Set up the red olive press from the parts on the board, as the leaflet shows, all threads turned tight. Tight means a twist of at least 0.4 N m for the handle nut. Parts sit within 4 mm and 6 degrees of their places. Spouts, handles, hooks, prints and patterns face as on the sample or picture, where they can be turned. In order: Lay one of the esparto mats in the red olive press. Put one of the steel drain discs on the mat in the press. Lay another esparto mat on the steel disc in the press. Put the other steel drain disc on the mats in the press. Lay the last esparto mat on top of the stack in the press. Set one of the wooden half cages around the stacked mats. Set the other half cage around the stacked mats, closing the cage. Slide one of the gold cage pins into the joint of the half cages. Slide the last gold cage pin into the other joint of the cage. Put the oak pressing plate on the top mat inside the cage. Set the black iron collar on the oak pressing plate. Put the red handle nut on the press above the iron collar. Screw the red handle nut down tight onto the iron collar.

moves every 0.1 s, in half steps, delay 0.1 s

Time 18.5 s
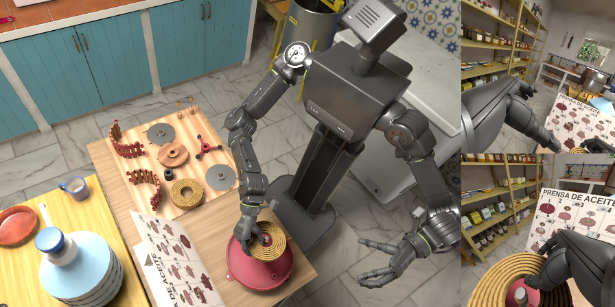C555 R535747328545579457426505433022t512515605i512561605m506538552r492535547l482535543e526725437 L592693304415549521530512595080t513510603i518411604m503411605r489410602l476412586e684724349

R500626504497500501500e530532506
R501608507496500505500
R505586509492500508500
R508564508492500510500
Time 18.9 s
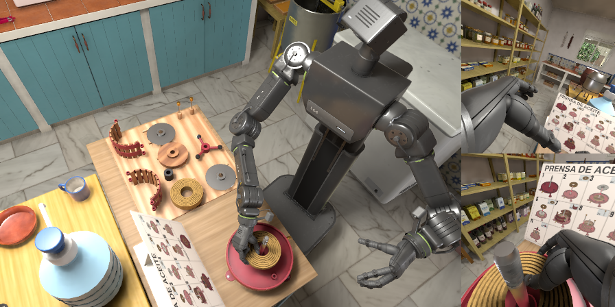C555 R536767328545578457427504432022t512515605i512561605m506538552r492535547l482535543e531731439 L592693304415549521530512595080t513510603i518411604m503411605r489410602l476412586e684724349

R510548508492500510500
R507528505
hold
R503504503
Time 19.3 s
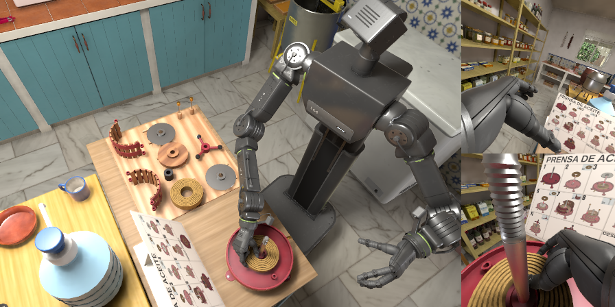C555 R536776328541579454427498432022t512515604i512562605m506538552r492535547l482535543e534735440 L592693304415549521530512595080t513510603i518411604m503411605r489410602l476412586e684724349

hold
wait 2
R502502501t501508499i501492499
R500500500t500499500i500499500
Ri500501500
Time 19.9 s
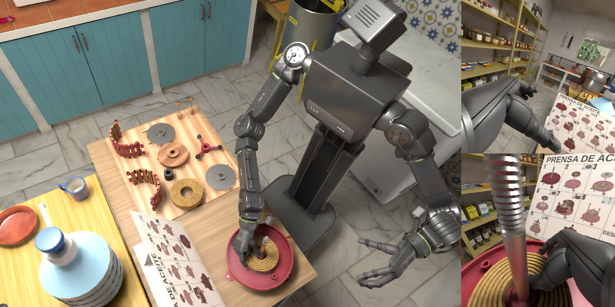C555 R536777328541579453427498432022t512516605i512562605m506538552r492535547l482535543e535735440 L592693305415549521530512595080t513510603i518411604m503411605r489410602l476412586e684724349

Rt500498500i500501500
Rt500497500i500501500
Rt500496500i500502500
Rt500495500i500503500
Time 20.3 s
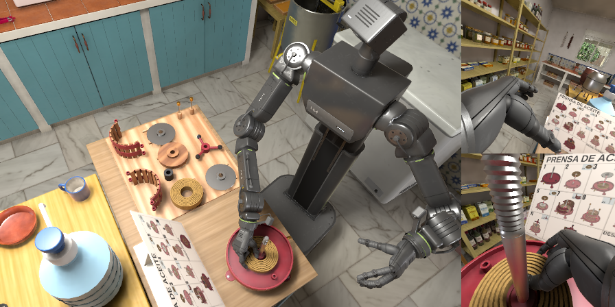C555 R536777328541579453427498432024t512515604i512565606m506538552r492535547l482535543e535735440 L592693304415549521530512595080t513510603i518411604m503411605r489410602l476412586e684724349

Rt500494500
Rt500494500i500501500
Rt500493500
Rt500492500
R503486503
R501470503t500491500
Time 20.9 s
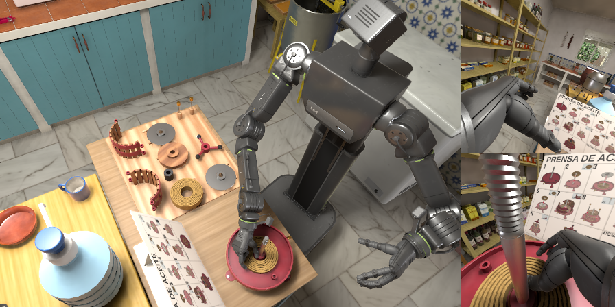C555 R536777328541579453427498432026t512514604i512567605m506538552r492535547l482535543e535735440 L592693304415549521530512595080t513510603i518411604m503411605r489410602l476412586e684724349

R487452516
R469444537t502493500
R455452572498506499500e450500568
R445468605498512499500t501498500m500500501r500500501l500500501
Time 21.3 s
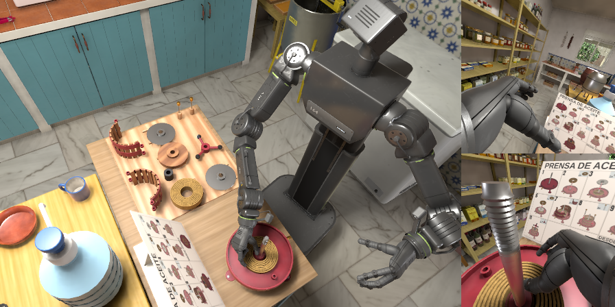C555 R534771330540579453427497432032t512508604i512567605m506538552r492535547l482535543e532735442 L592693304415549521530512595080t513510603i518411604m503411605r489410602l476412586e685724350

R450486629498520499500t500504500m500499505r500499503l500498502
R459500643499526497500t500506500l500499502
R468506649499532497500m500500505r500499505l501499504
R471510653501534498500t500503500m500500505l500500503e504524640
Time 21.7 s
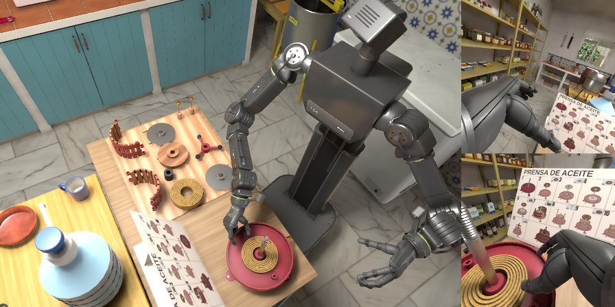C555 R526768347536578449421497439032t512508604i512567605m506537556r492534549l481534545e526738460 L592693305415549521530512595080t513510603i518411604m503411605r489410602l476412586e684724349

R473510653501534498500t500502500m500500505r500500503
R471512653501534498500r500500503l500500501
R473512653499532497500l501499502
R473512653498532499500l501499502
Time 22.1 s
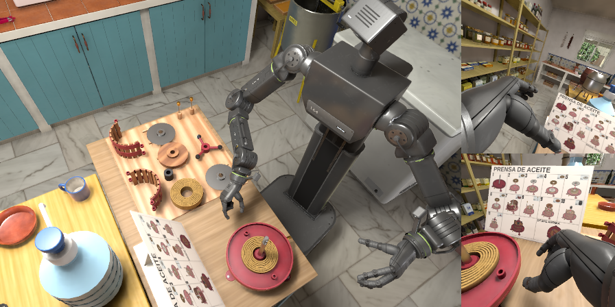C555 R521769371527578443411498455028t513511604i512567605m506537562r492534554l481534548e527741482 L592693304415549521530512595080t513510603i518411604m503411605r489410602l476412586e684724349

R474512652498534499500l500500501e526474634
R474512652500534500500l500500501
R474512652501534498500
R474512652501534498500
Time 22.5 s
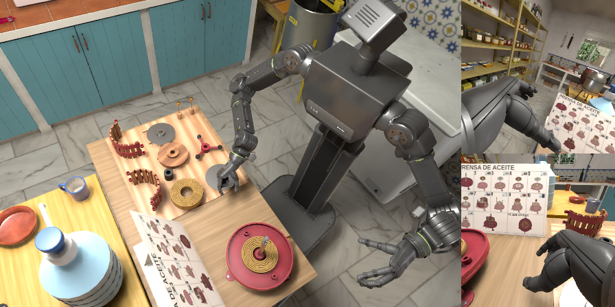C555 R517771394517577439404499472028t513511604i512567605m506537562r492534555l482533549e531738504 L592693305415549521530512595080t513510603i518411604m503411605r489410602l476412586e684724349

R475512643499532497500
R478512632498530499500e523434596
R481510607500524500500e515442573
R487506579500518500500
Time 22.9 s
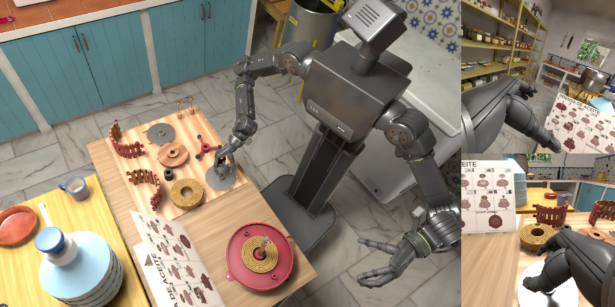C555 R512773417507577436401500489028t513511604i512567605m506537562r492534555l482533550e536729523 L592693305415549521530512595080t513510603i518411604m503411605r489410602l476412586e684724349

R490504550
R496502526500506500500
hold
hold
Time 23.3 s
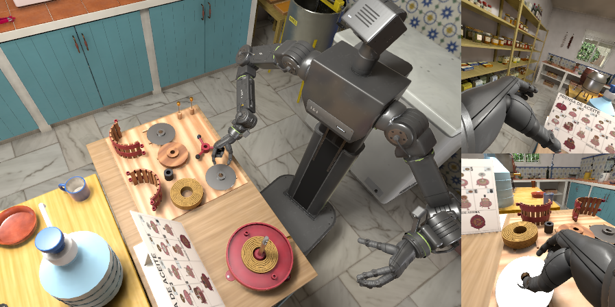C555 R510774427502577436400500497028t513511604i512567605m506537562r492534555l482533550e537723529 L592693305415549521530512595080t513510603i518411604m503411605r489410602l476412586e684724349

hold
hold
R500508494t500498500i500502500
R501520487
R501538477
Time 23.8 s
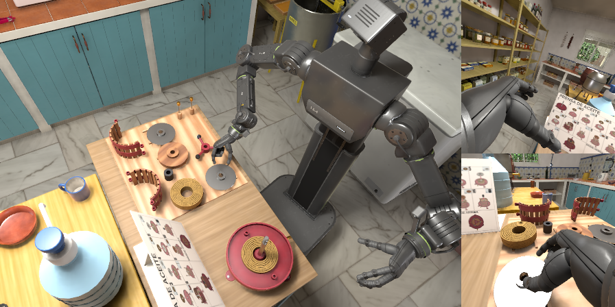C555 R510774427502577436400500497028t513511604i512568605m506537562r492534555l482533550e537723529 L592693305415549521530512595080t513510603i518411604m503411605r489410602l476412586e684724349

R501552472
R501558472
R500556478
R502550486e514532476
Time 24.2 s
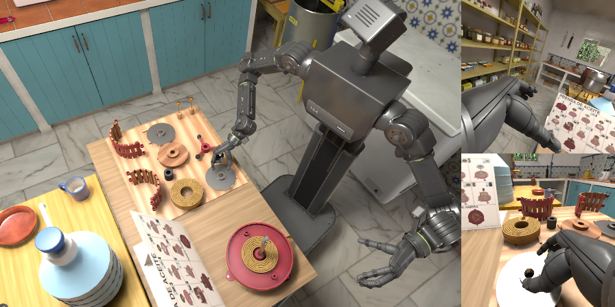C555 R510782423502577436400500497031t512510604i512569605m506537562r492534555l482533550e541731525 L592693305415549521530512595080t513510603i518411604m503411605r489410602l476412586e684724349

R501540492502502501500e510522482
Re505512489
R502512501
R501504503500500500500
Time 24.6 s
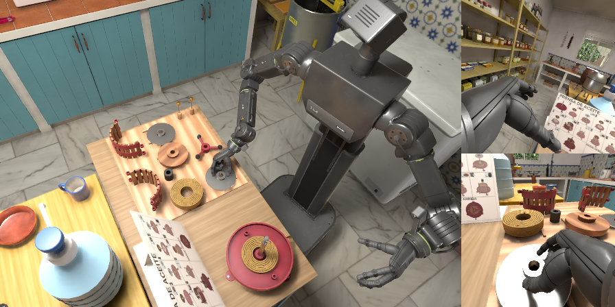C555 R510789421501577436400500498031t512510604i512569605m506537562r492534555l482533550e543735521 L592693305415549521530512595080t513510603i518411604m503411605r489410602l476412586e684724349

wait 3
Ri501500500
hold
hold
R499502502
hold
Ri499500500
hold
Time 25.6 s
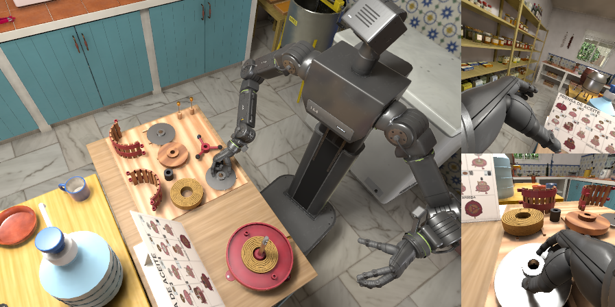C555 R510789421501577436400500498031t514509604i513569606m506537562r492534555l482533550e543735521 L592693305415549521530512595080t513510603i518411604m503411605r489410602l476412586e684724349

Rt498500500
hold
hold
Rt499505500i500495500
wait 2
Rt499504500i500495500
Rt499504500i500494500
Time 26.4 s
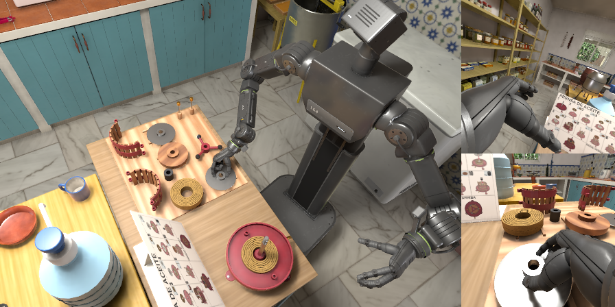C555 R509789421501577436400500498026t514513605i513566606m506537562r492534555l482533550e543735521 L592693305415549521530512595080t513510603i518411604m503411605r489410602l476412586e684724349

Rt499504500
Rt499499500i500494500
Rt499501500i500497500
Rt500518496i501482495m500500499r500500499l500500499
Rt502535488i504468486m500500497r500500497l500500498
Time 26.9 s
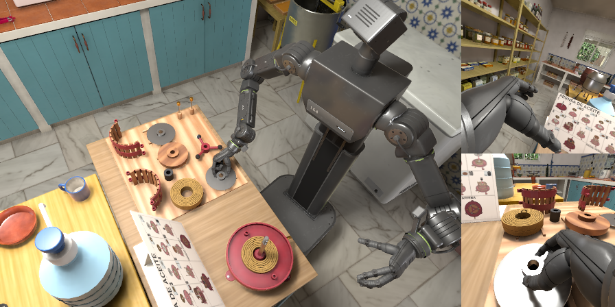C555 R509789421501577436400500498023t514513605i513561606m506537562r492534555l482533550e543735521 L592693305415549521530512595080t513510603i518411604m503411605r489410602l476412586e684724349

Rt504545479i507460477l501500498
Ri507461478m500500497l501500498
R502492501t504544479i506460477m500500497r500500498l501500498
R500476500i507459477r500500498
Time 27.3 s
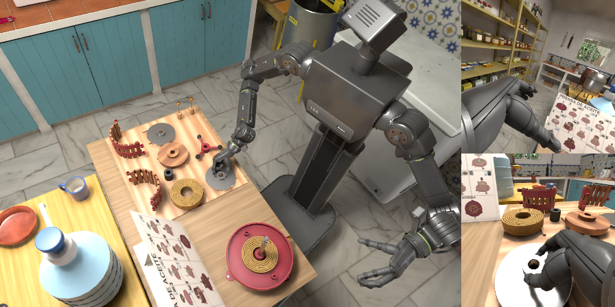C555 R510789421501577436400500498019t513517604i513560605m506537559r492534552l483533548e543735521 L592693305415549521530512595080t513510603i518411604m503411605r489410602l476412586e684724349

R502452496t504539483i507460479m500500497r500500498l500500498
R504422491500496500500t506539482i507458477r500500498l500500498
R513400475500492500500t506540481i508457476m500500498r500500498
R520390452500484500500m500500498r500500498l500500498e452484480
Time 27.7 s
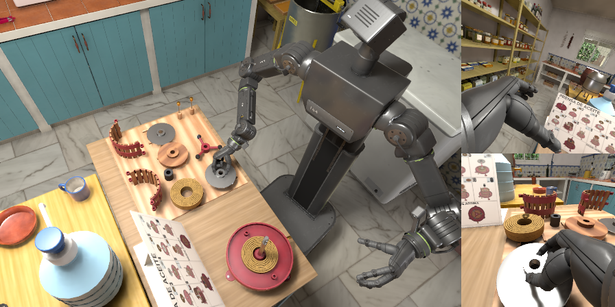C555 R510782420502577436400500497018t512518604i513561605m506537556r492534550l482533545e541733522 L592693305415549521530512595080t513510603i518411604m503411605r489410602l476412586e684724349

R530394428498478499500t507541480m500500498e451498458
R538402410498474499500e452514434
R542410399498470499500m500501498r499501499l500501499e457524417
R545416393500468500500e458528404
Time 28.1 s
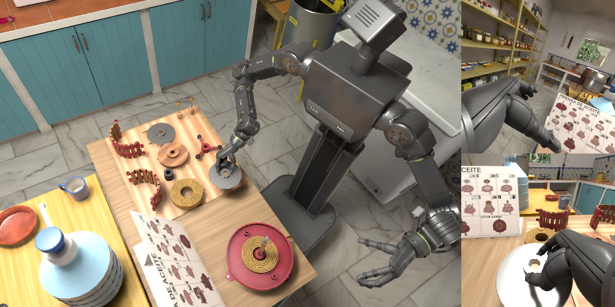C555 R514766408509577437401500486018t513518604i512561605m506537554r492533548l482533544e534732517 L592693305415549520530512595080t513510603i518411604m503411605r489410602l476412586e684724349

R546418391499468502500e460526394
R544418390499466502500
R544418390498466499500
R544418389498466499500r500501499l500501500
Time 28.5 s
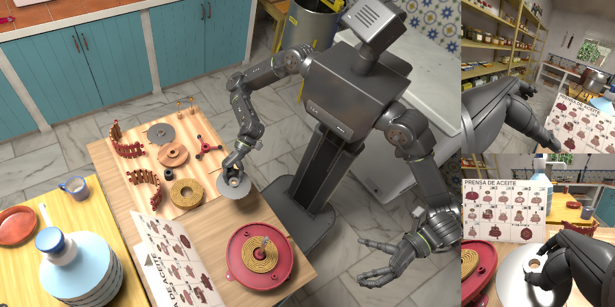C555 R522753391520577440405500469019t513518604i512561605m506538552r491534548l482534543e528737501 L592693305415549520530512595080t513510603i518411604m503411605r489410602l476412586e684724349

R546418389498468499500
R546418389498468499500
R545426387498468499500e478480365
R547436383498470499500e486474366
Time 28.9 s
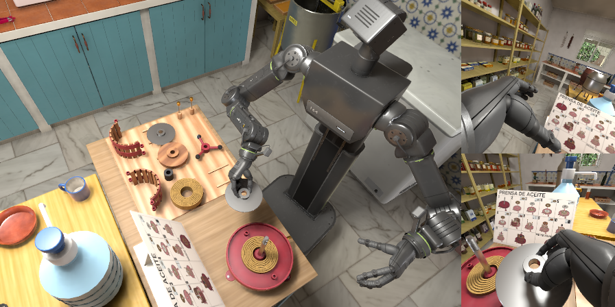C555 R529741373530577444412500453019t513518604i512561605m506538552r491535547l482535543e523738480 L592693304415549520530512595080t513510603i518411604m503411605r489410602l476412586e684724349

R549450377497472501500e499472367
R552466375499476502500e513474371
R551482378499480502500e522476381
R547496387498484499500e524474395
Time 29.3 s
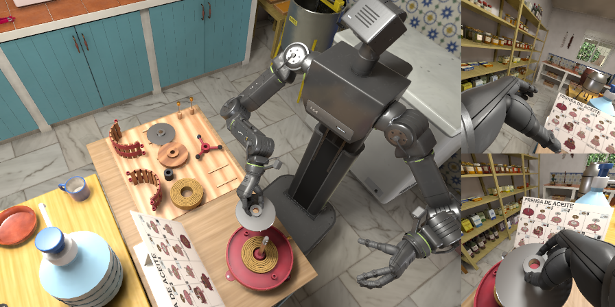C555 R537734353538577449420500440019t513518604i512561605m506538552r491535547l482535543e522734459 L592693304415549520530512595080t513510603i518411604m503411605r489410602l476412586e684724349

R539502406498488499500e512468418
R529504430498492499500e501462442
R519502456e492466462
hold
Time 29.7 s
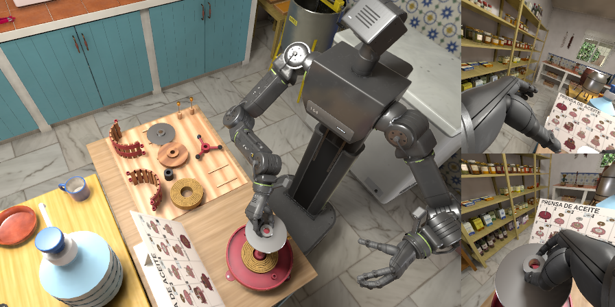C555 R544734338542577452425500434019t514518604i512561605m506538552r491535547l482535543e524729444 L592693304415549520530512595080t513510603i518411604m503411605r489410602l476412586e684724349

R500500494
Rt504540480r500501500
hold
hold
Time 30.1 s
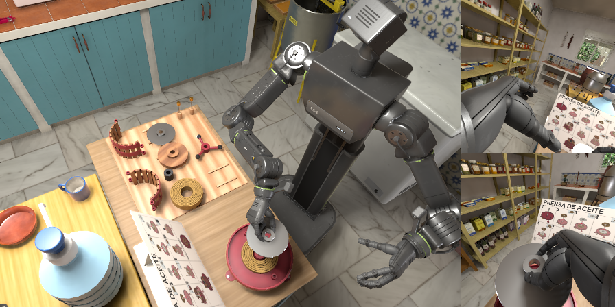C555 R544735336542577452425500434019t513518604i512561605m506538552r492536547l482535543e523726442 L592693304415549521530512595080t513510603i518411604m503411605r489410602l476412586e684724349

R500506504498500499500
R500516504
R500522506497500501500
R498528506497500501500
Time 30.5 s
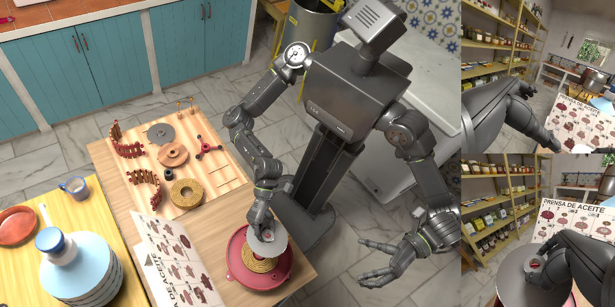C555 R544736336542577452425500434018t513519604i512562605m506538552r492536547l482535543e524727442 L592693304415549521530512595080t513510603i518411604m503411605r489410602l476412586e684724349

R500538504
R500556504
R501578503
R500600504
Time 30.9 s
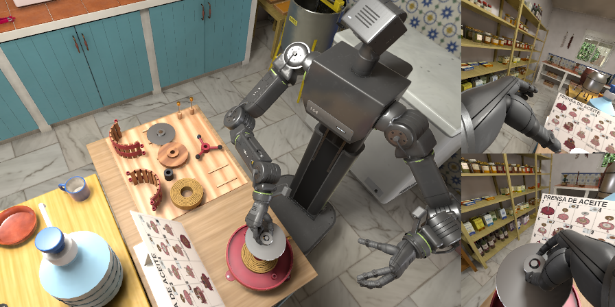C555 R544743336542576451425499434018t513519604i512562605m506538552r492536547l482535543e525730444 L592693304415549521530512595080t513510603i518411604m503411605r489410602l476412586e684724349

R500614504e527534518
R500620504e528532516
R500614504e528528512
R500600504e527524507
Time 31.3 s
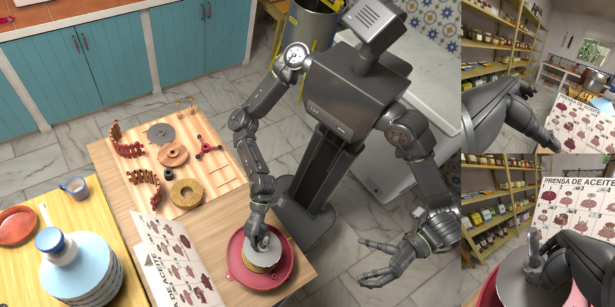C555 R544762335542576451425499434018t512519604i512562605m506538552r492536547l482535543e529735447 L592693304415549521530512595080t513510603i518411604m503411605r489410602l476412586e684724349

R500576504e523518503
R500554504
R500530504
hold
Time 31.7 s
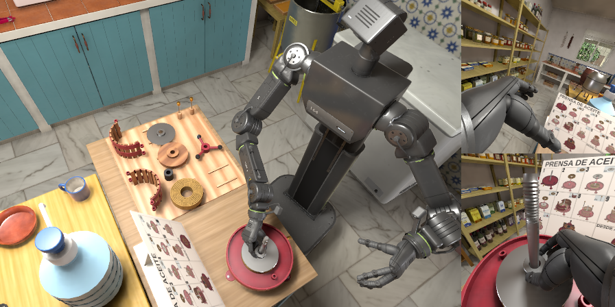C555 R544774336542576451425499434018t512519604i512562605m506538552r492536547l482535543e533739448 L592693304415549521530512595080t513510603i518411604m503411605r489410602l476412586e684724349

hold
hold
hold
Rt502521494i504474493
R501496503t499500500i500499500
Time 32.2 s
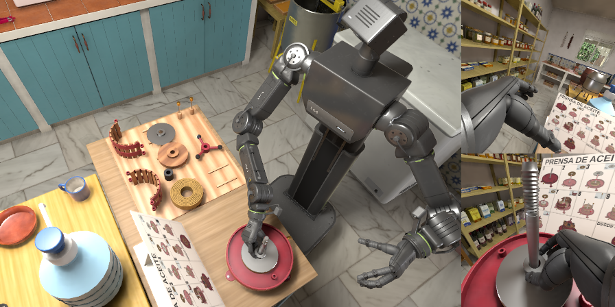C555 R544775336542576451425499434018t513519604i512562605m506538552r492536547l482535543e534739448 L592693304415549521530512595080t513510603i518411604m503411605r489410602l476412586e684724349

Rt500499500i500501500
Rt500499500i500502500
Rt500499500i500502500
Rt500499500i500502500
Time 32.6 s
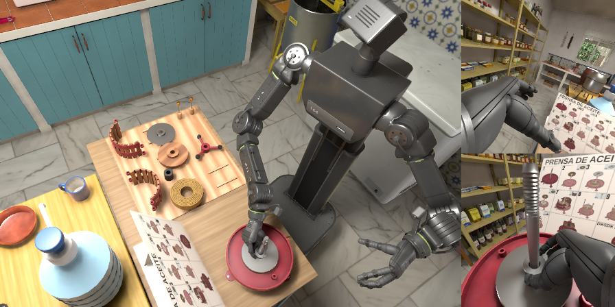C555 R544775336542576451425499434023t512516604i512565605m506538552r492536547l482535543e534739448 L592693304415549521530512595080t513510603i518411604m503411605r489410602l476412586e684724349

Rt500493500i500505500m500499504r500500501l500500501
Rt500495500i500504500m500498506r500498505l500498504
R498496504t500497500i500501500m500499507r500499504l500499503
R498482506i500498500m500500505
R491468511m500500504r500500502l501499503
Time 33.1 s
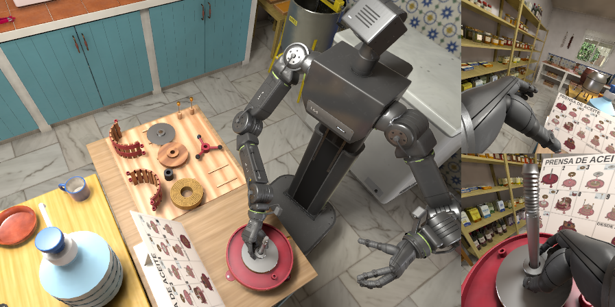C555 R544775336542576451425499434029t512511604i512569605m506536558r492534551l482534546e534739448 L592693304415549521530512595080t513510603i518411604m503411605r489410602l476412586e684724349

R473464534t500501500
R449466559500504500500l501499503
R425476581501512498500m500500501r500500502e452492578
R408484596501522498500e459496589
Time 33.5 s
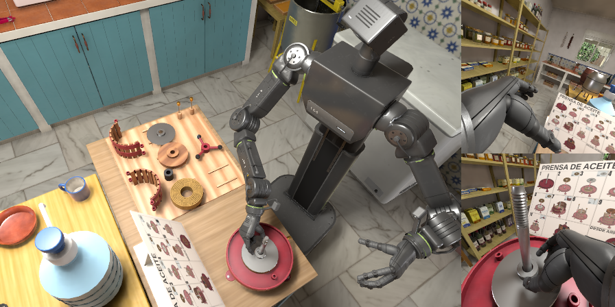C555 R541770340542576451425499434027t512512604i512567605m506536562r492534553l482532549e530739452 L592693304415549521530512595080t513510603i518411604m503411605r489410602l476412586e684724349

R397494600501532498500r500500502e468498593
R395498601503538497500
R395502601503540497500
R393502600503542497500r500499501
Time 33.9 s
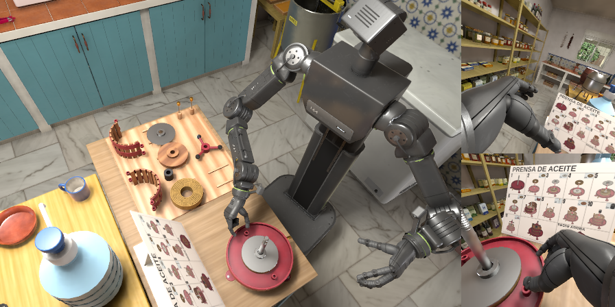C555 R525769354535576446416500446027t512512604i512567605m506536562r492534555l482532550e524738467 L592693305415549521530512595080t513510603i518411604m503411605r489410602l476412586e684724349

R392504602503542499500
R393502600503542499500e491490574
R393502600503542499500e490486570
R393502600503542499500e490482565
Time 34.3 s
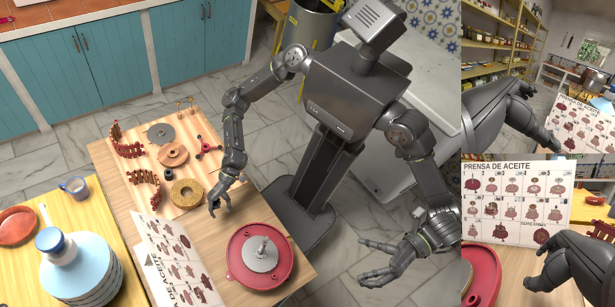C555 R508769370523577440406502467027t512512604i512567605m506536562r492533556l482532550e523738480 L592693304415549521530512595080t513510603i518411604m503411605r489410602l476412586e684724349

R393504600503542499500e494482560
R393504600503542497500e494482556
R391502600503542497500e494482550
R394502599503542499500e495482543
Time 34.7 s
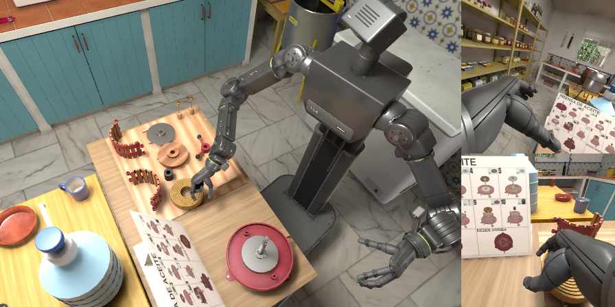C555 R490770386510578438401504489027t512512604i512567605m506536562r492533556l482532550e522735491 L592693305415549521530512595080t513510603i518411604m503411605r489410602l476412586e684724349

R400502593503540499500e493482536
R411502582503536499500e495482528
R429500566503528499500
R449500548502522501500
